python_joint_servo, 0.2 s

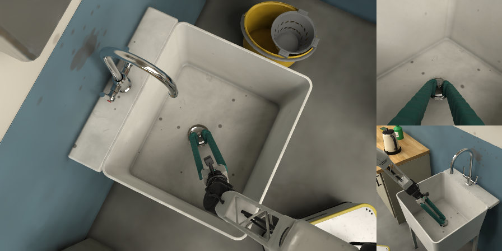R joints -39 31 124 -94 24 -47, 811 403 590, 58 -5 -82, -8 -100 0, 17. Torso joints 170. Camera 634 500 2007, 17 -5 -98, -33 -94 -1
arm.servo_j([-0.689, 0.546, 2.160, -1.641, 0.419, -0.822])
arm.gripper.move(0.017)
torso.move(0.170)

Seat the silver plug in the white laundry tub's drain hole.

arm.servo_j([-0.687, 0.553, 2.162, -1.663, 0.417, -0.799])
arm.gripper.move(0.000)
